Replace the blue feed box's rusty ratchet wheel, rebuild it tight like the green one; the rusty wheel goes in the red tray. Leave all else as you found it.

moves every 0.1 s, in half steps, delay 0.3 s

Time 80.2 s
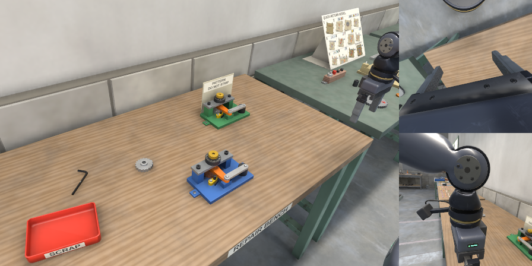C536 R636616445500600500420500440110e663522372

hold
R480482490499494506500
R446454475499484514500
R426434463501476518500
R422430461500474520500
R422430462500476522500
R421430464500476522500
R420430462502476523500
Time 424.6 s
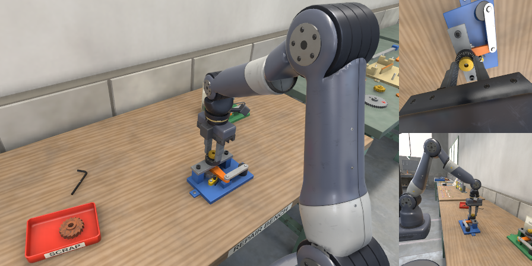C536 R515637412500600500572500430035e547528351

R502500500500402500465
R500500500500480500500
R500498498502566500500
R498498498502604500500
R498498498500612502500
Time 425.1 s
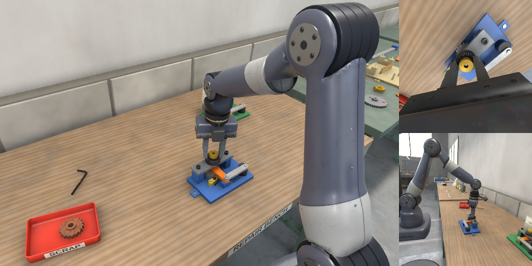C536 R515637412500600500599500514031e547528351

R498498498500614502500
R498498500500614500500
R498498500502614500500
R496498499502614500500
R496498499502614500500
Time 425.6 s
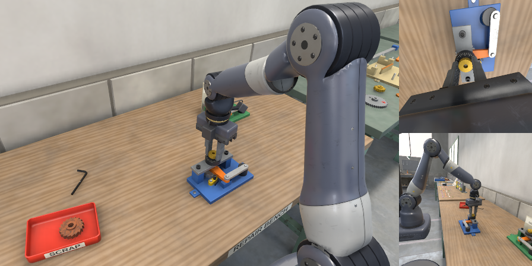C536 R516637412501600500569500428029e547528351

R496498499502614502500
R496498501502614502500
R496498501502614500500
R496498501502614500500
R498498502502614500500
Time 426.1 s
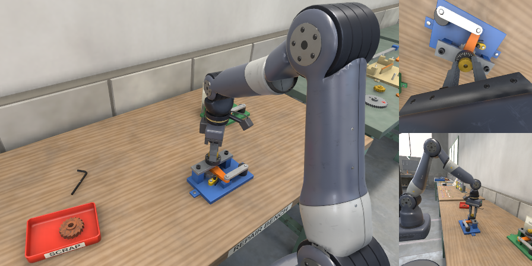C536 R516637412501600500472500404029e547528351

R498498502502614500500
R498498502502614500500
R498498502502614500500
R498498502502614500500
R498498502502612500500
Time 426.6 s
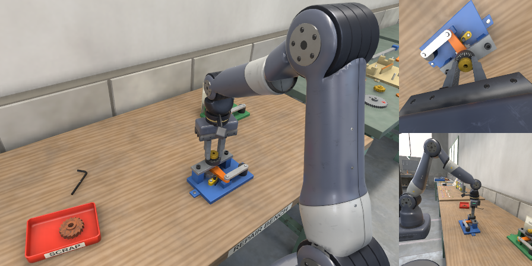C536 R515637412501600499406500466028e547528351

R500498502502614500500
R500498502502616500500
R500498502502612500500
R500498502502612500500
R500498502502612500500
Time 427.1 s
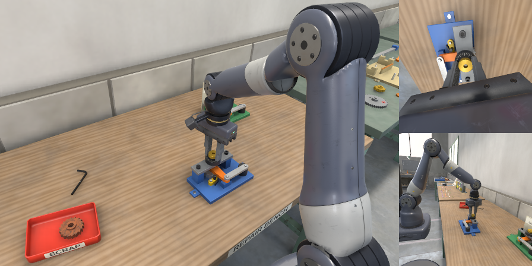C536 R515637412500600499431500572028e547528351

R500498500502612500500
R500498500502612500500
R500498500500612500500
R500498500500602498500
R500498500500564498500
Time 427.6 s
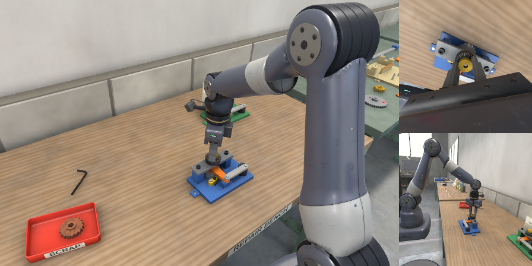C536 R515637412500600500528500596028e547528351

R500498500502524500500
hold
hold
R500498498500456500510
R500498498500412500507
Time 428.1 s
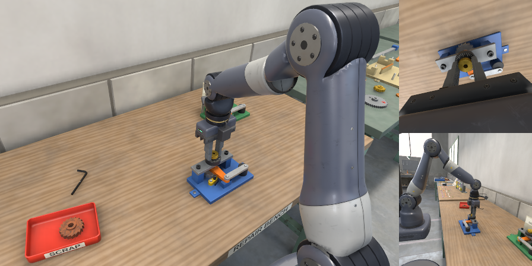C536 R515637412500600500578500563028e547528351

R500500500500396500500
R500500500500394500500
R502500498500396500500
R502498498500396500500
R502498498500396500500
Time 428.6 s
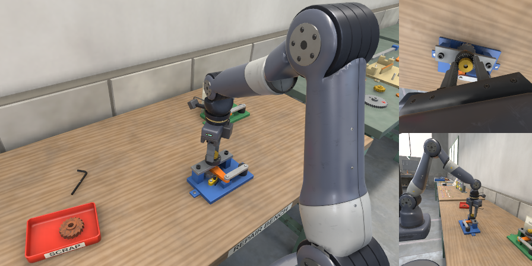C536 R515637412500600500527500596035e547528351

R500500500500396500500
R500500500500394500500
R502500498500396500500
R502498498500396500500
R502498500500396500500
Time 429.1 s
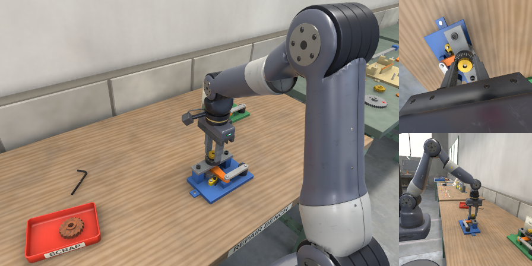C536 R515637412500600500435500576035e547528351

R500498500500394500500
R502500498500396500500
R502500498500396500500
R502500500500394498500
R500498500500394498500
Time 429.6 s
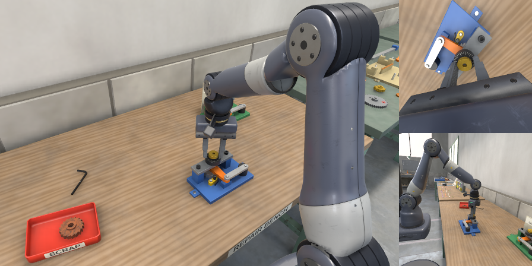C536 R515637412500600500400500497035e547528351

R500498498500394500500
R502500498500394500500
R502500500500394500500
R500498500498396500500
R500498500498396500500
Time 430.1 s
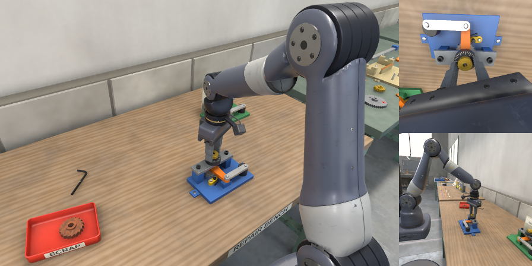C536 R515637412500600500455501411035e547528351

R500500498500396500500
R502500498500410500465
R502498498500482500500
R502500500502558500500
R500500502502594500500
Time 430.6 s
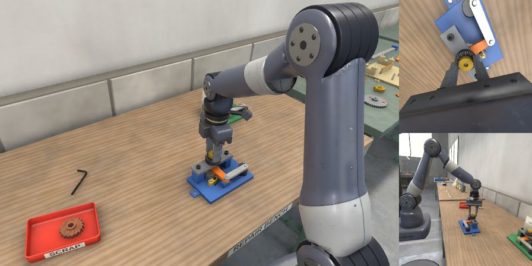C536 R515637412500600500548500412035e547528351

R500498502502598500500
R500498500502600500500
R500498500502600500500
R500498500502600500500
R500498500502600500500
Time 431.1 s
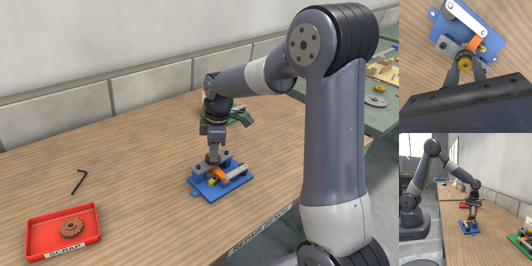C536 R515638412501600500492500400029e547528351

R500500500502600500500
R500500500502600500500
R500498500502600500500
R500498500502598500500
R498498500500600500500
